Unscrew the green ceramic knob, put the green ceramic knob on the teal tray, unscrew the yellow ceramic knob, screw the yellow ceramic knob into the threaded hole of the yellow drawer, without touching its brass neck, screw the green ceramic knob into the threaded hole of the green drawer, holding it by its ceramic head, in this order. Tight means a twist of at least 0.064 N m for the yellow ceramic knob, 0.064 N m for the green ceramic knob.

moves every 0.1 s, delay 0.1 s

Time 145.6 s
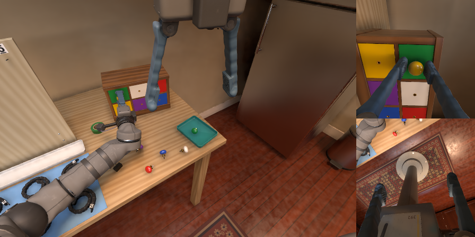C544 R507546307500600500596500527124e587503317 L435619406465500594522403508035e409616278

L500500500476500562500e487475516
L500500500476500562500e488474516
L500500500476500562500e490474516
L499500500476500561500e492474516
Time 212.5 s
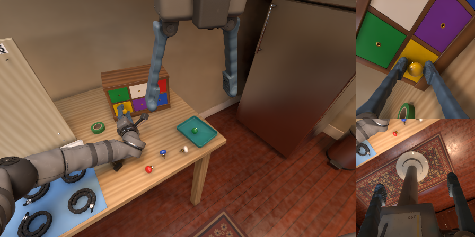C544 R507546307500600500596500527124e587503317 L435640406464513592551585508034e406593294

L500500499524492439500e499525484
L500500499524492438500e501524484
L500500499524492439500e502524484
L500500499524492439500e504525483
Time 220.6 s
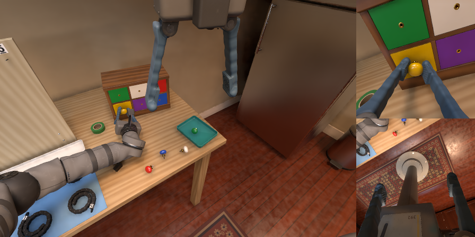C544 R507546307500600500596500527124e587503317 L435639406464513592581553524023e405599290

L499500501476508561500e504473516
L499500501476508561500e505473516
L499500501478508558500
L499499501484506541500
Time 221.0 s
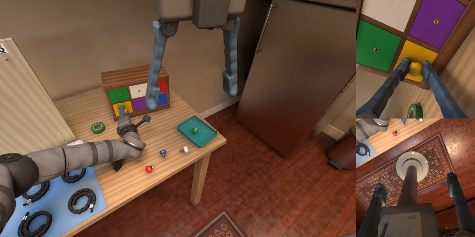C544 R507546307500600500596500527124e587503317 L435640406464512592520598495022e407590296

L499499501491503522512
hold
hold
hold
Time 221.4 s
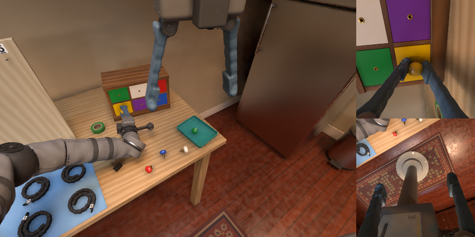C544 R507546307500600500596500527124e587503317 L434639407464512592482596480032e408585299

hold
hold
hold
L501501500509497478500
L501501499517494457500
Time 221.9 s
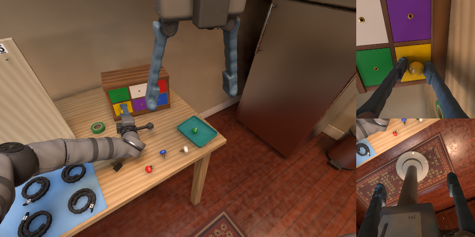C544 R507546307500600500596500527124e587503317 L435639407464512593483597481034e408585299

L500501499522492442500
L500500499523492439500e493524485
L500500499524492439500e495523485
L500500499524492439500
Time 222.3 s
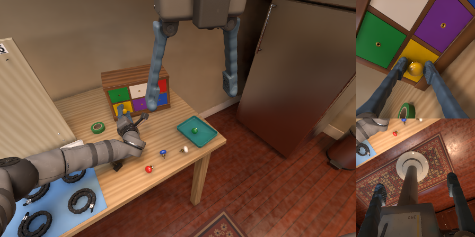C544 R507546307500600500596500527124e587503317 L435640406463513592551586508034e406593294

L501500499525492439500
L501500499525492439500
L500500499524492439500
L500500499524492439500e503523483
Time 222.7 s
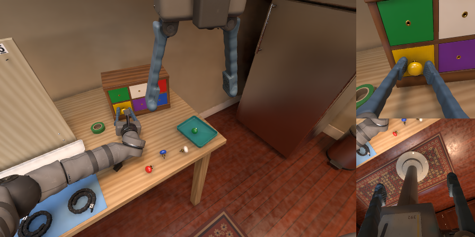C544 R507546307500600500596500527124e587503317 L435640406464514592592520533034e406602288

L500500499524492439500e505522484
L500500499524492439500e507523484
L500500499524492438500e510523483
L500500499524492438500e512523483
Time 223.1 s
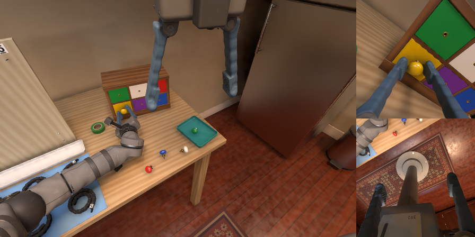C544 R507546307500600500596500527124e587503317 L435639406465514593566433535034e408613280

L501500499524492439500e514523483
L501500499523492443500e515521485
L500500499516494460500
hold
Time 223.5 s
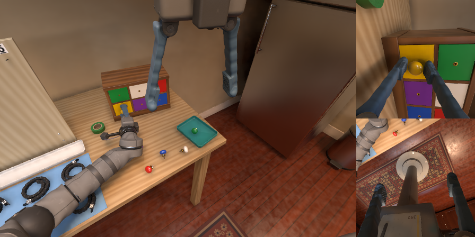C544 R507546307500600500596500527124e587503317 L435639406466513593508402517034e412619276

hold
L500500500501500500485
hold
hold
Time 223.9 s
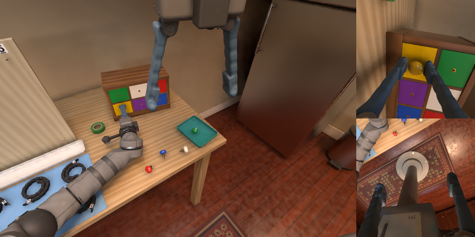C544 R507546307500600500596500527124e587503317 L435639406466512593498401512034e413621275

hold
hold
hold
L500500500498501503500
L500500501492503521494
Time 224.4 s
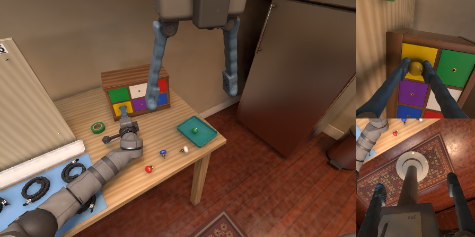C544 R507546307500600500596500527124e587503317 L435640406466512593498401512023e413621275

L500500501484506542500
L500500501479507556500
L500500501477508560500e486477517
L500500502477509561500e487475518
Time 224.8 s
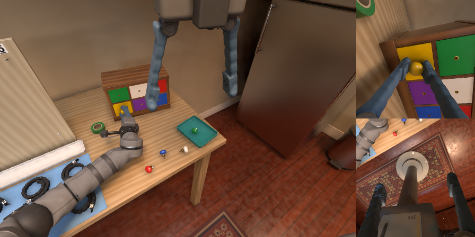C544 R507546307500600500596500527124e587503317 L435640406465513593547417530023e410615279

L500500502477509562500e488474518
L500500502477509562500e490474518
L500500502476509562500
L500500502476509562500
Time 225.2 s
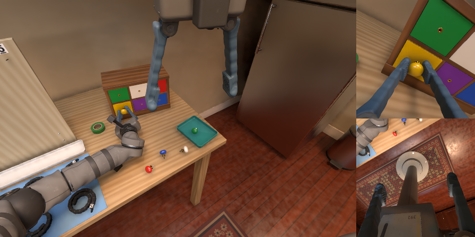C544 R507546307500600500596500527124e587503317 L435639406464513592589474538023e407608284

L500500502476509562500
L500500501476509562500
L500500501476509561500e499472517
L499500501476509561500e501471518
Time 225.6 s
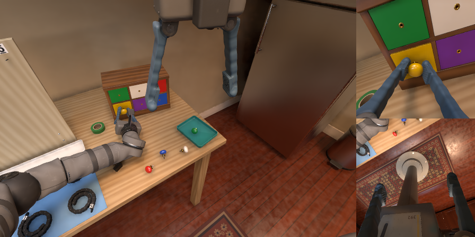C544 R507546307500600500596500527124e587503317 L435639406464513592575562521022e406597291

L499500501476509561500e503471517
L499500501476508561500e505473516
L499500500477507558500e506474515
L499499500484505541500
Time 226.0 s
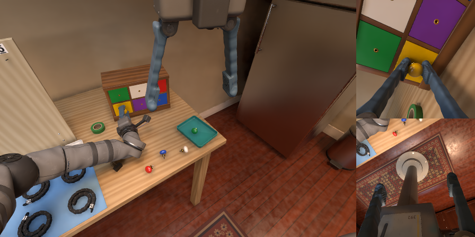C544 R507546307500600500596500527124e587503317 L435640407464512592510599491022e407588297

L499499500491503522513
hold
hold
hold
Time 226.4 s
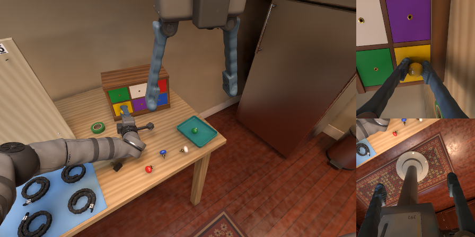C544 R507546307500600500596500527124e587503317 L435640407464512592482596480021e408585299

hold
hold
L501500500502500496500
L501500500509497478500
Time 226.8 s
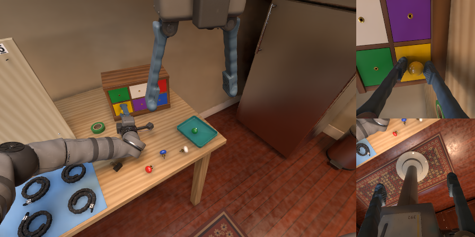C544 R507546307500600500596500527124e587503317 L434639407464512592482596480035e408585299

L500501500516495458500
L500501499521493444500
L500500499523492439500
L501500499524492439500e496525484
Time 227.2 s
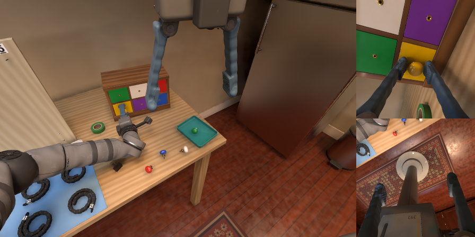C544 R507546307500600500596500527124e587503317 L435639407464513592534594500035e406593294

L500500499524492439500e498524485
L501500499524492439500e499524484
L500500499524492439500e501525483
L500500499524492439500e503526483
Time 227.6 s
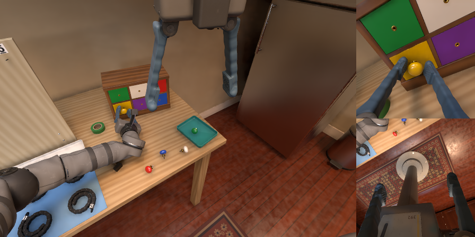C544 R507546307500600500596500527124e587503317 L435639406464514592583549525035e405599290

L500501499524492439500e504525483
L500500499524492439500e506525483
L500500499524492438500e508524483
L500500499524492438500e511524483
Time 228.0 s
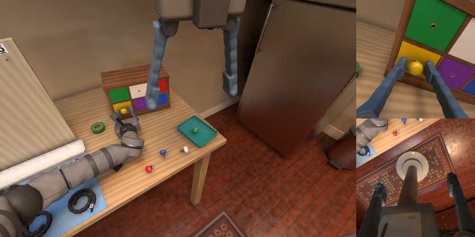C544 R507546307500600500596500527124e587503317 L435639406465514593583459537035e407611282

L500500499524492439500e513524483
L501500499524492439500e515523484
L501500499523492442500e516521485
L500500499516494460500
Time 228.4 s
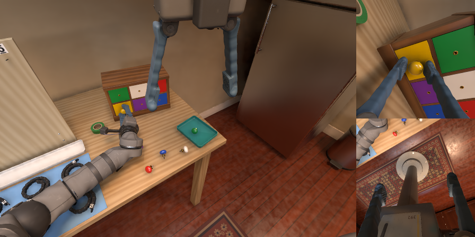C544 R507546307500600500596500527124e587503317 L435639406466513593534409525035e410617277

hold
L499500500502499495500
L500500500500500499484
hold
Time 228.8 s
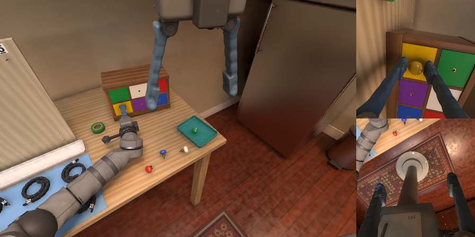C544 R507546307500600500596500527124e587503317 L435639406466513593498401513035e413621275

hold
hold
hold
hold
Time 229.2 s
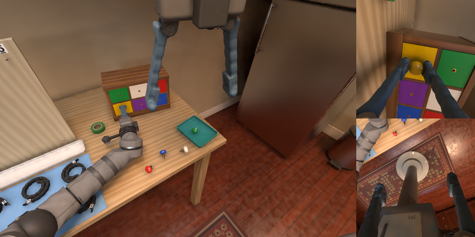C544 R507546307500600500596500527124e587503317 L435640406466513593498401513026e413621275

L500500500499501504500
L500500500492503522500
L500500501484505542492
L500500501478507555500e486479516
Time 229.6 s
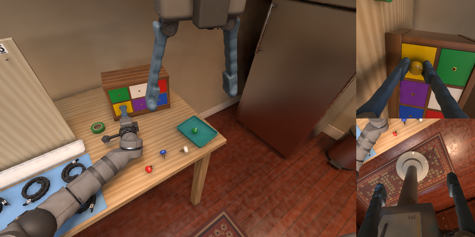C544 R507546307500600500596500527124e587503317 L435639406466512593514403518025e412619276

L500500501476508559500e485476518
L500500502476508561500e486475518
L500500502477509561500e490476517
L500500501477509561500e491476517
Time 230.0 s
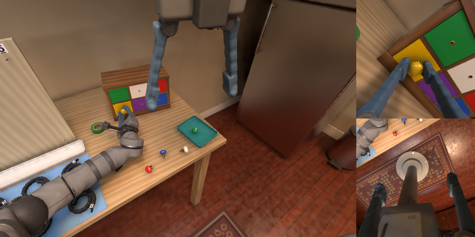C544 R507546307500600500596500526124e587503317 L435639406465513593576446537024e407610283

L500500501477509561504e493475517
L500500501476508561500e495474518
L500500502476509561500
L500500502476509561500
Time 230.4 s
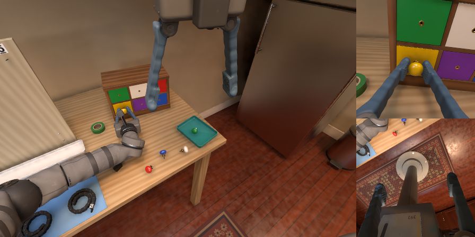C544 R507546307500600500596500527124e587503317 L435639406464513592593515534023e406604287

L500500501477509561504
L499500501477508561500
L499500501476508561500e504473517
L500500501476508561500e506471517
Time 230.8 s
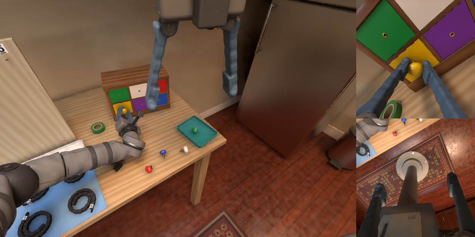C544 R507546307500600500596500527124e587503317 L435640407464512592547588507022e406593294

L500500501477508558500e507472516
L499500501484506541500
L499499501491503522512
hold
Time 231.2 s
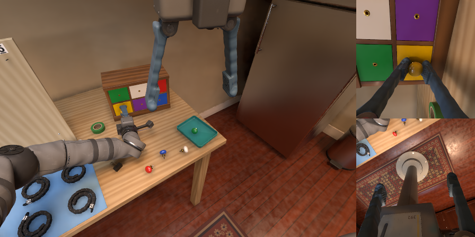C544 R507546307500600500596500527124e587503317 L435640407464512592489598483022e408586298

hold
hold
L500500500
hold
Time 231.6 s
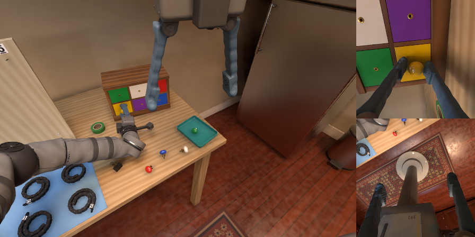C544 R507546307500600500596500527124e587503317 L434639407464512592482596480034e408585299

hold
hold
L501500500508497479500
L501500500517494457500
L500501499522492442500
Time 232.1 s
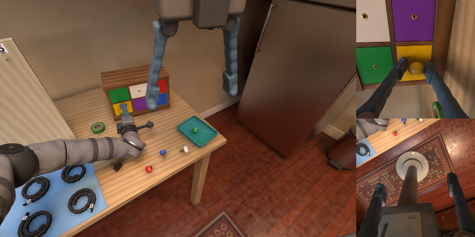C544 R507546307500600500596500526124e587503317 L435639407464512592496599485034e408586298

L500500499524492439500
L500500499524492439500e495524484
L500500499524492439500e497524485
L501500499524492439500e499524484
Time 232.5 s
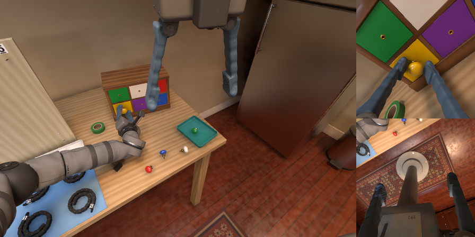C544 R507546307500600500596500527124e587503317 L435640407464514592566573515034e405595293

L501500499524492439500e501525483
L500500499525492439500e502525483
L499500499525492439500
L500500499524492439500
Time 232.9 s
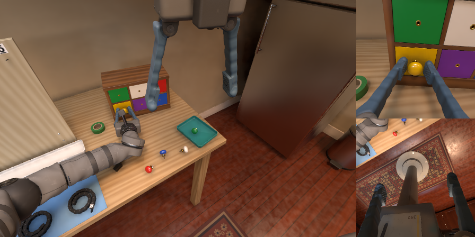C544 R507546307500600500596500527124e587503317 L435639406465514593593500536034e406604287

L501500499524492438500
L501500499524492438500e510523483
L500501499524492439500e511522484
L500500499524492439500e513521484
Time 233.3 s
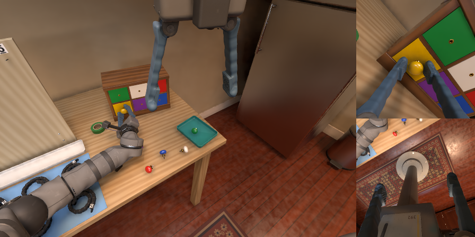C544 R507546307500600500596500527124e587503317 L435639406466513593551419530034e409615279

L500500499522492442500e515521485
L500500499516495460500e511514489
L500500500508497481500
hold
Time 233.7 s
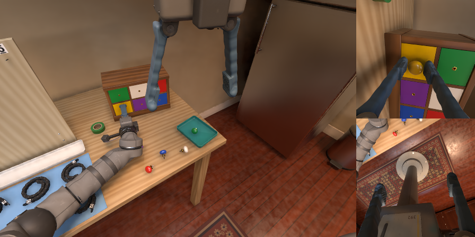C544 R507546307500600500596500527124e587503317 L435640406466513593500401514034e413620275

L500499500500500499485
L501500500500500500500
hold
hold
